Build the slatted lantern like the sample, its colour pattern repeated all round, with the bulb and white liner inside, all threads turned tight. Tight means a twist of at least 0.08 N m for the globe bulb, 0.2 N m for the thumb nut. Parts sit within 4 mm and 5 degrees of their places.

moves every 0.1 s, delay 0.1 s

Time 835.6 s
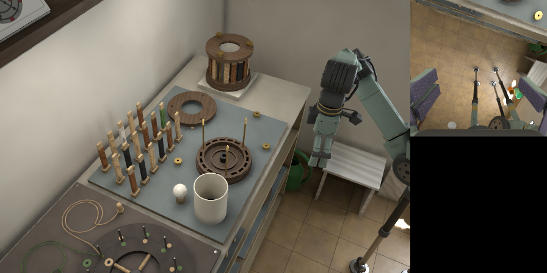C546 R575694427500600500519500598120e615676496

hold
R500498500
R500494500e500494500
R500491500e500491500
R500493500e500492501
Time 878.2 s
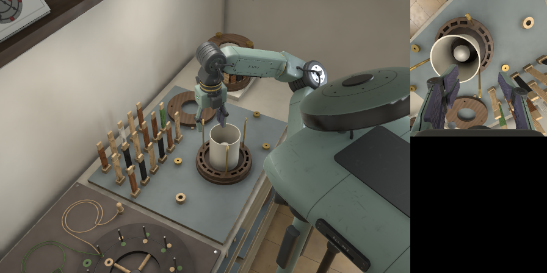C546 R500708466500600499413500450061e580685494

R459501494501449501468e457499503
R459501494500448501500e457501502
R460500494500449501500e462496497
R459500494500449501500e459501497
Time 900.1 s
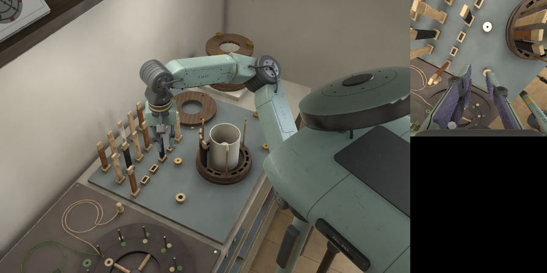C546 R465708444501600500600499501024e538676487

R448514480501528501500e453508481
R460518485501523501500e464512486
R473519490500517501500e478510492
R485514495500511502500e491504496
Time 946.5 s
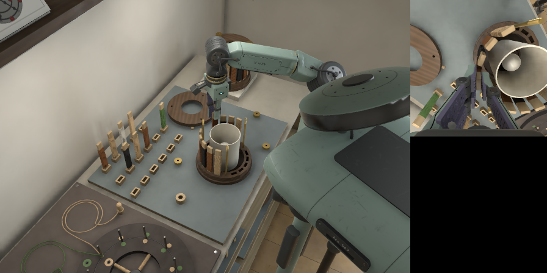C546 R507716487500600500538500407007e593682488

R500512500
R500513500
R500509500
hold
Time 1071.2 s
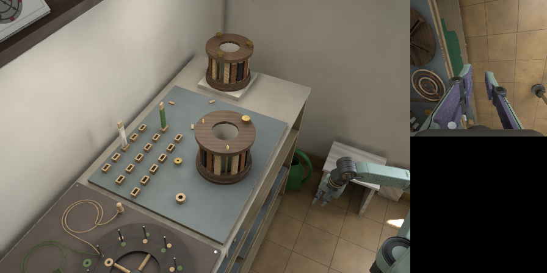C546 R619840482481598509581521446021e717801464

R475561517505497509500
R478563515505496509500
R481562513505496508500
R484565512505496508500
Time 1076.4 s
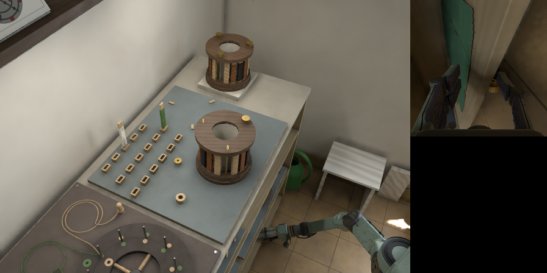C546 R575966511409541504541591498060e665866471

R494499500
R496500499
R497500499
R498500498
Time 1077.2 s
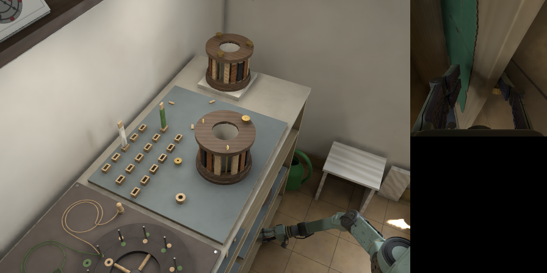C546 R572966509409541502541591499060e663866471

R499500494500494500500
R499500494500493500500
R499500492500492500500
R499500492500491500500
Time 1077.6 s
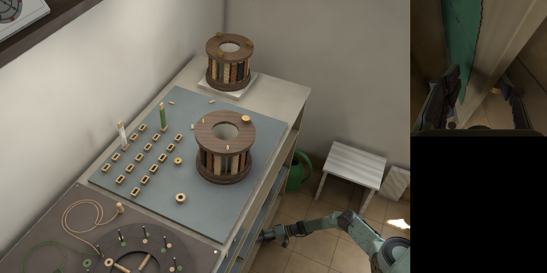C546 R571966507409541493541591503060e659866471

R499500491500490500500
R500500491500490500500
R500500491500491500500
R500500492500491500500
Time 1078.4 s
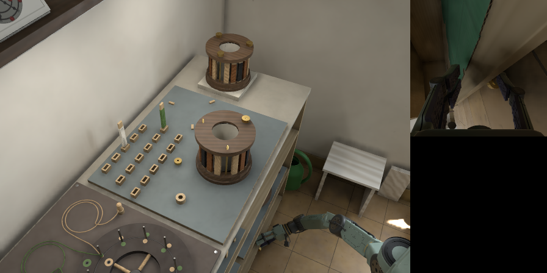C546 R571966501413541473539591513060e650870468

hold
R500500500
hold
hold
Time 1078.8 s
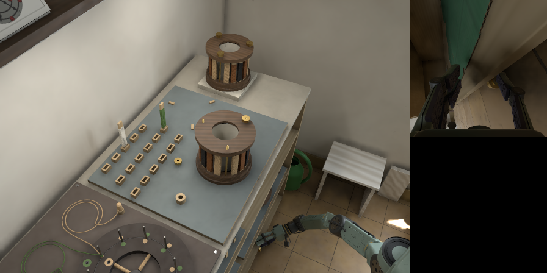C546 R571966501413541473539591513060e650870468

R502500503500502500500
R503500506499506501500
R504499507499511502500
R502500506500514502500
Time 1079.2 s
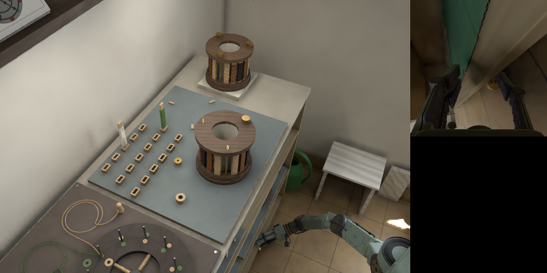C546 R572966502411540477539592510060e651869468

R500500505500516501500
R498500503500517501500
R496499502500517501500
R494499500500514501500e525509492
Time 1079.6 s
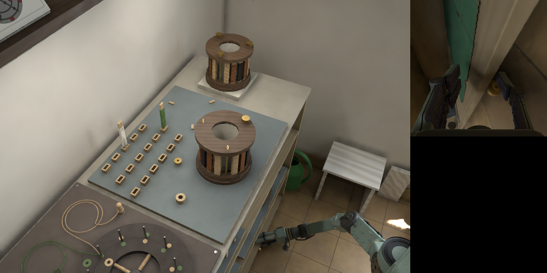C546 R572966504408538499538592501060e662867470

R494500499500508501500
R495500498
R496500498
R496500496
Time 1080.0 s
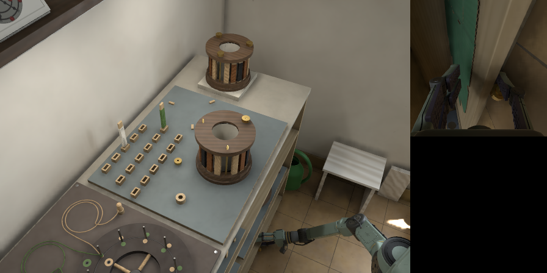C546 R570966504408537508537593497060e669869468

R498500496
R499500496
R500500495
R500500495
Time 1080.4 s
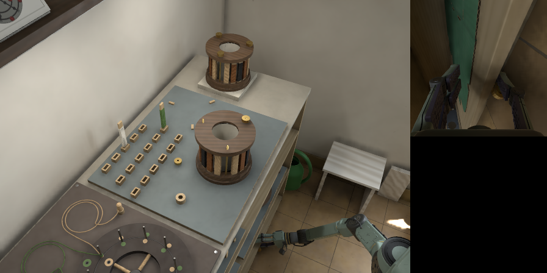C546 R569966502408537508537593497060e669870468

R500500495
R499500494
R499501493500497500500
R499501493500493500500
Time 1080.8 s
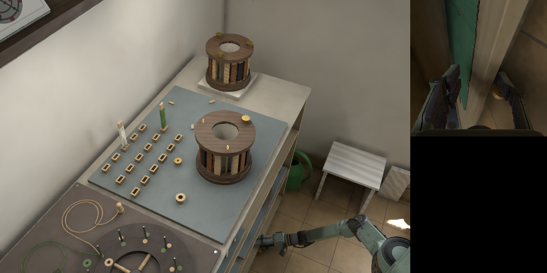C546 R569966500408537508537593497060e671870467

R498500493500491500500
R498500492500490499500
R498500491500489499500
R498500490500488498500
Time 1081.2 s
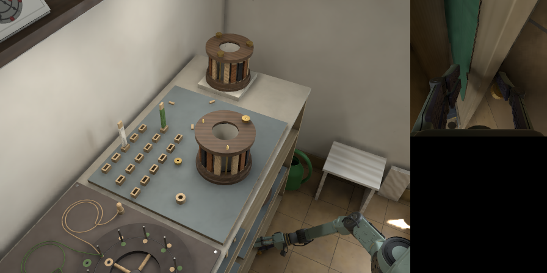C546 R568966497408538495538593503060e666868469

R499500489500488498500
R499499489500488499500
R500500489500488499500
R500500489500489499500
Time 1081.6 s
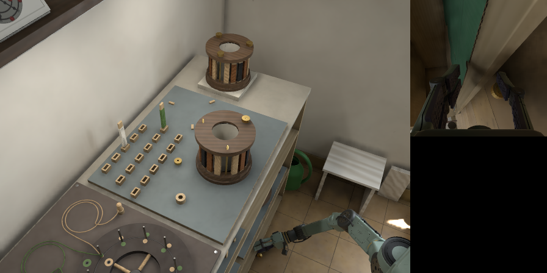C546 R568966492410539480538592509060e659866471

R501500490500492499500
R501500491500496499500
R502501494
R501500496500500499500
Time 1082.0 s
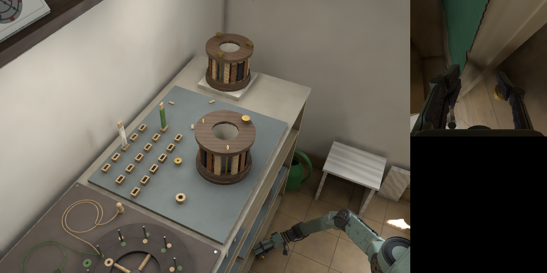C546 R568966488413541472539591513060e655865472

hold
hold
hold
hold
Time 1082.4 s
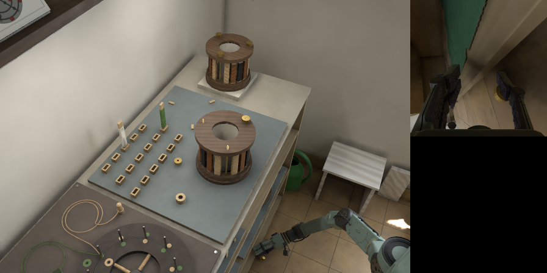C546 R568966488413542472540591513060e656864472

hold
R500501499
hold
hold
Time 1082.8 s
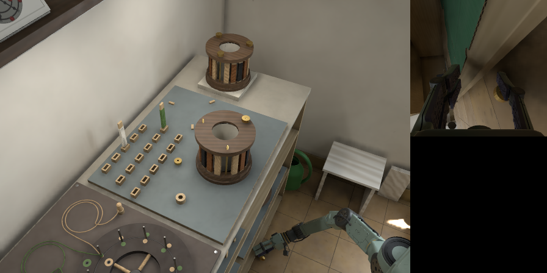C546 R568966488413542472540591513060e656864472

hold
R501500498
R502500495
R503500492
R504500491501500499500
R504499489
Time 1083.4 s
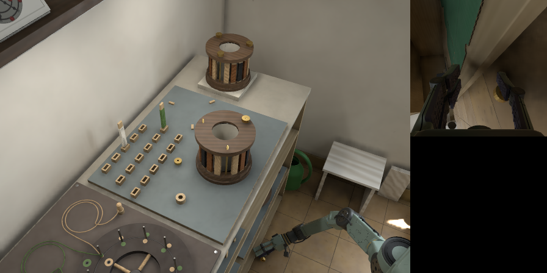C546 R569966486413542472539591513060e658864472

R505499488
R505500487
R505501487
R505500486
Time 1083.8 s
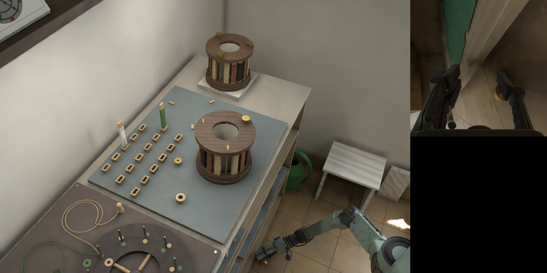C546 R571966481414543472540590514060e662862473

R505500487
R505500487500500499500
R504500487e511499500
R504499489e511500499
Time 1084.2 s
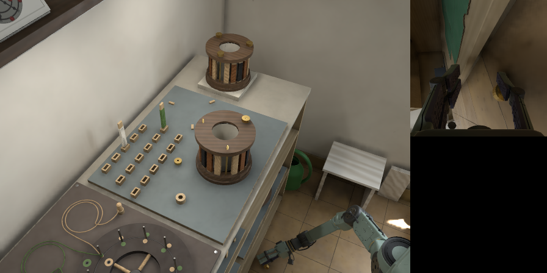C546 R573966475414543472541590514060e666861474

R503500490e508501499
R503500493e505500499
R502501494e503500499
Re502501499
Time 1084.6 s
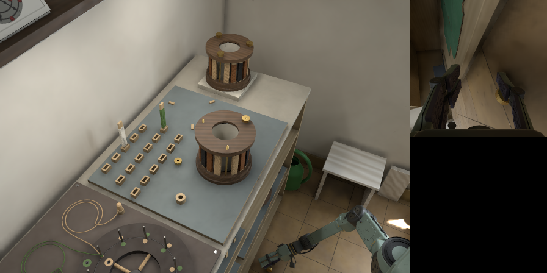C546 R574966471414543472541590514060e670861473

hold
hold
hold
hold
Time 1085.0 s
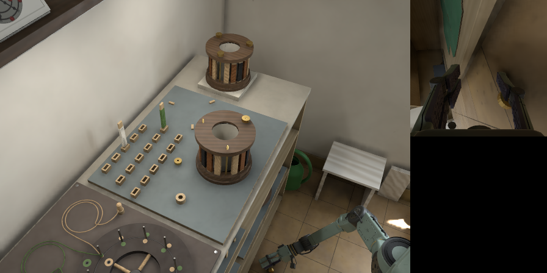C546 R575966471414543472541590514060e670861473

hold
hold
hold
hold
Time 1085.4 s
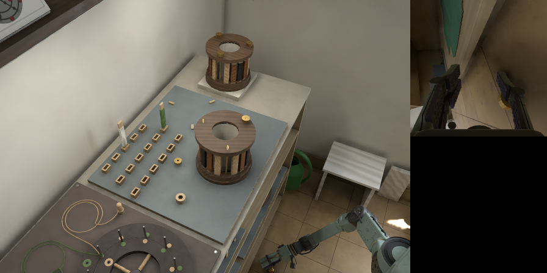C546 R575966471414543472541590514060e670861473

hold
R500499502
R499497505500501498500
R498489507502504493500
R498481506503508487500
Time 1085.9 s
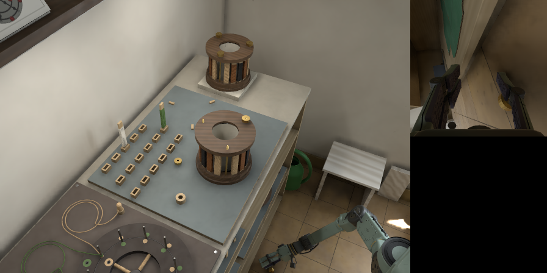C546 R575966472414544473542590514060e670861473

R502484503504510482500
R506493500503510479500
R509499498503510476500
R510499500503511474500
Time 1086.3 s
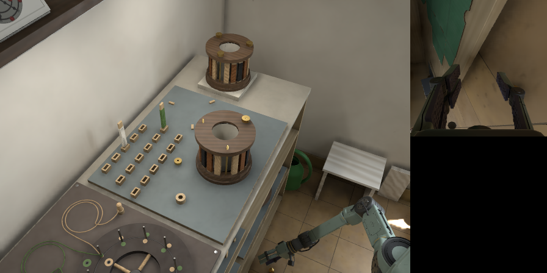C546 R575960473424564486563577511060e676849478

R510499498503511475500e500492503
R509500499503507478500e493495503
R507503498505494483500e479488508
R505504499507478487500e466478512
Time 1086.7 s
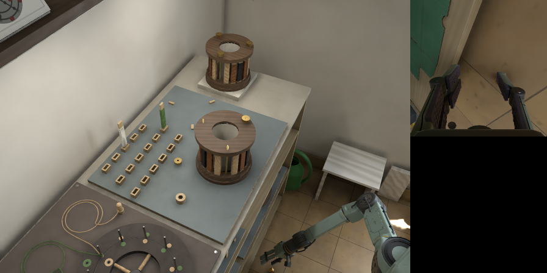C546 R579960473449586498586551504060e676845479

R506505500509467488500e462477511
R506505500510462487500e468486506
R505506499510460487500e478501501
R505506498510460486500e487512497
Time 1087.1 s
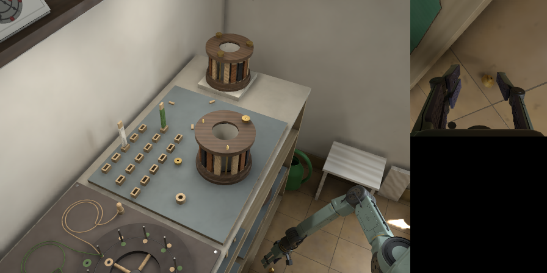C546 R581962472467594493584533543060e663838483

R506505498510460486500e487515496
R506505499510460487500e477505498
R506505500509464488500
R505504500508470490500
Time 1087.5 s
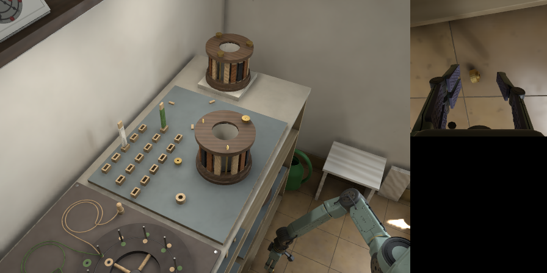C546 R584964472490599494551510586060e656842482

R503502500505483494500
hold
hold
hold
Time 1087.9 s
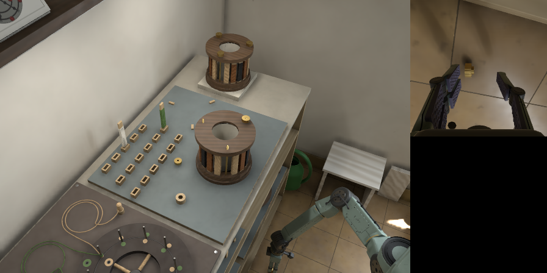C546 R585965472500600500525499597060e647839482

R499504500
R499508500
R499509501
R500507503
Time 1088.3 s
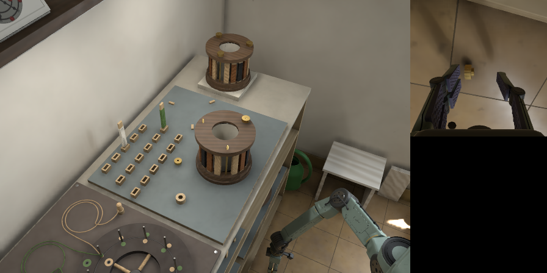C546 R585967472500600500526500597060e647840482

R501504504
R502502505
R501500505
R501499506
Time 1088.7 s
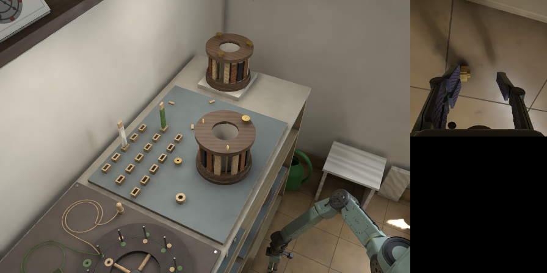C546 R585969473500600500526500597060e647842481

R501498505
R502498505
R501498504
R501499504
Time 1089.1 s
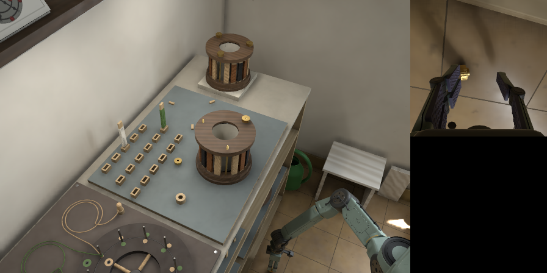C546 R586968475500600500526500597060e647841481

hold
hold
hold
hold
